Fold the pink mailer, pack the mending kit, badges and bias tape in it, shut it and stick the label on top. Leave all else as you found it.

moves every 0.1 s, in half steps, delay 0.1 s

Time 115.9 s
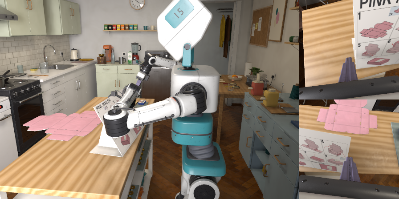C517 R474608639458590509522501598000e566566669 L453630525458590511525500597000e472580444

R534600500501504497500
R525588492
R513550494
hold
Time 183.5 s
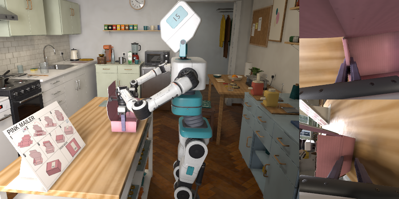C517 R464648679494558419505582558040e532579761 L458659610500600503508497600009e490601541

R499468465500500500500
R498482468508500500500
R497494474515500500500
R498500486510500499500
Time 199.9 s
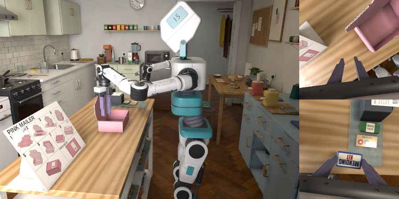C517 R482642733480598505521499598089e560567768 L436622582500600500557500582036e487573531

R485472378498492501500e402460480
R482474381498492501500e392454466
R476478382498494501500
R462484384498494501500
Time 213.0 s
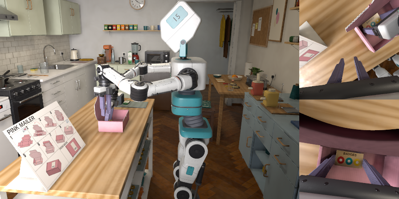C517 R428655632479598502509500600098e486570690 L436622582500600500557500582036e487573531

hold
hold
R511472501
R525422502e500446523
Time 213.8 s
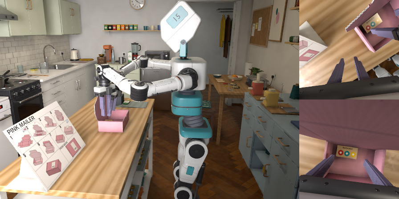C517 R436634638478598501509501600108e488554705 L436622582500600500557500582036e487574531

R523492622
R520502625501502498500e542494605
R518504625501504498500e548494597
R520504625e555498593
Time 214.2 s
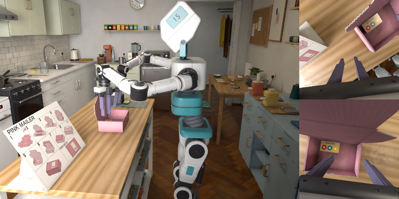C517 R441631665479598502511501599108e497553729 L436622582500600500557500582036e487573531

R520504625502504499500
R518506625502504499500
R518506625501504498500
R518508624501504498500e571514566
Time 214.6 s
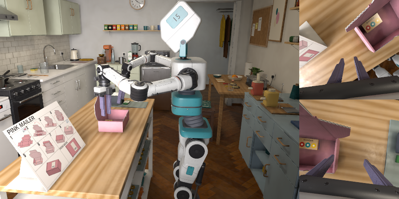C517 R445632689479598502513500599108e508554744 L436622582500600500557500582036e487573531

R514510625500504500500e570510556
R511512623500504500500
R511512623502504499500
R512512625502504499500
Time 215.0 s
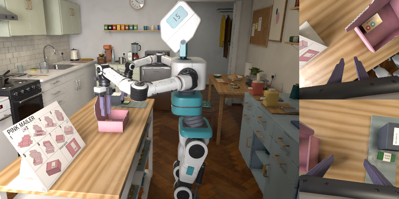C517 R448634717479598502516501599108e524557757 L436622582500600500557500582036e487573531

R512512625502504499500
R509512624502504499500e544512520
R509512624e539506515
R509512624500504500500e530506511
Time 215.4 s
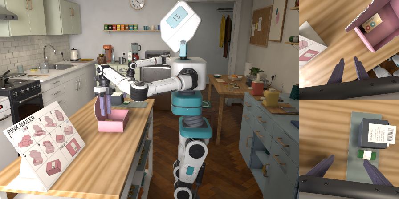C517 R451637748480598503519500598108e538562764 L436622582500600500557500582036e487573531

R508508595
R505504544
R500500508
hold
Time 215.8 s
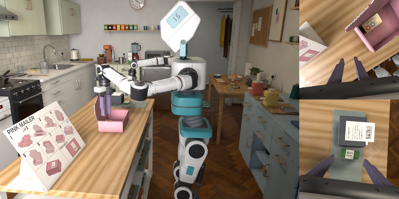C517 R453639764480598503520501598108e541563765 L436622583500600500557500582036e487573531

hold
hold
L500500500
R499500498
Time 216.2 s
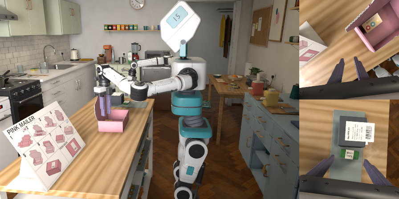C517 R452639764480598504520500598108e541562765 L436622582500600500557500582036e487573531

hold
hold
hold
R498528501500500500511
R496556501500498500500
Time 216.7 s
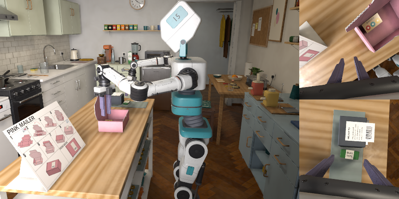C517 R452639764480598504520500598108e541562765 L436622582500600500557500582036e487573531

R496564501
R494556502500498500500
R492546502
R492538502
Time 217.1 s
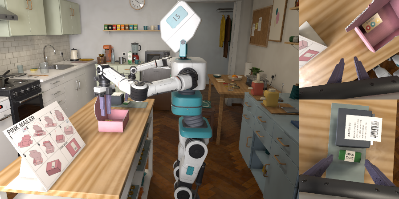C517 R451651764480598503519500598119e538566764 L436622582500600500557500582036e487573531

R494528502
R496520501
R498510501
R500504500
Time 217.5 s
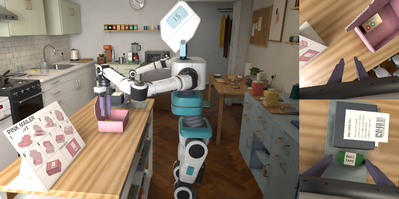C517 R450658764480598503519500598119e535568763 L436622582500600500557500582036e487573531

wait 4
R500500500500500500470
hold
hold
hold
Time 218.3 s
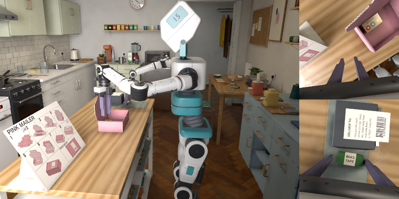C517 R450659764480598503519500598119e535568763 L436622582500600500557500582036e487573531

hold
hold
hold
hold
hold
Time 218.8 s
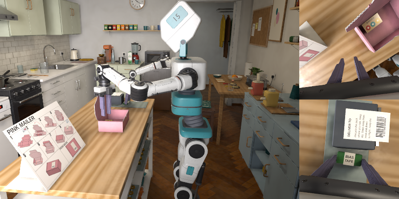C517 R450658764480598504519500598091e535568763 L436622582500600500557500582036e487573531

hold
R505456480
R507416457e522468507
R501424425501498502500
R494456398500496500500
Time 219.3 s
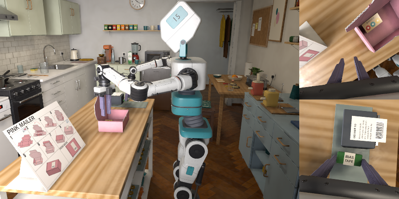C517 R451646755479598504518500598091e538564764 L436622582500600500557500582036e487574531

R491472385499496498500
R490474381499496498500
R490474381500496500500e450480476
R490474381500496500500e447474470
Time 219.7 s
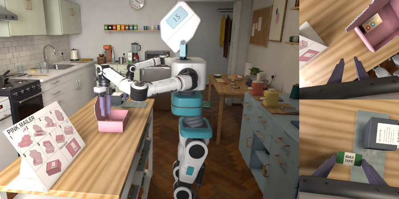C517 R449641732479598503515500599091e532562761 L436622582500600500557500582036e487574531

R490476383500496500500
R490478383498496499500
R490480381498496499500
R492484380498496501500e436482444
